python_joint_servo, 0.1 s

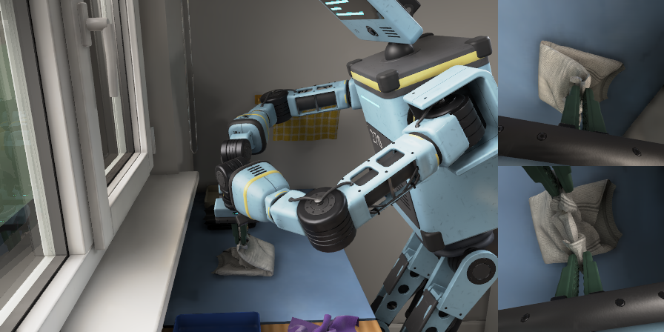R joints 99 22 -99 89 88 -67 -19, 483 -41 864, -5 20 -98, 99 -8 -6, 8. L joints 78 24 -70 90 -108 83 -36, 488 58 865, -5 -27 -96, 100 -9 -3, 6. Torso joints 465. Base. Camera 474 1174 1416, -1 -95 -30, -100 2 -3
right.servo_j([1.727, 0.386, -1.734, 1.551, 1.533, -1.171, -0.326])
right.gripper.move(0.008)
left.servo_j([1.362, 0.427, -1.221, 1.571, -1.881, 1.455, -0.621])
left.gripper.move(0.006)
torso.move(0.465)
base.move(0.000, 0.000, 0.000)

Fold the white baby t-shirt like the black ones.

right.servo_j([1.681, 0.348, -1.730, 1.421, 1.544, -1.154, -0.420])
right.gripper.move(0.007)
left.servo_j([1.353, 0.381, -1.234, 1.443, -1.892, 1.410, -0.700])
left.gripper.move(0.007)
